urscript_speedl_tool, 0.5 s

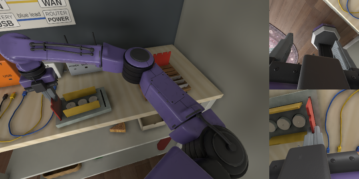R -323 390 332, 0 100 1, -93 0 -38, 4. L -529 222 63, 0 100 0, 74 0 67, 94. Base. Head -42 46. Camera 486, 0 72 70, 100 0 0

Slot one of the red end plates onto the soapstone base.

speedl(in_tool([0.000, 0.000, 0.002, 0.00, 0.01, 0.00]), a=5) # right
rq_move(207) # right
speedl(in_tool([0.000, 0.000, 0.000, 0.00, 0.00, 0.00]), a=5) # left
rq_move(0) # left
set_base([0.000, 0.000, 0.000])
set_head([0.00, 0.00])
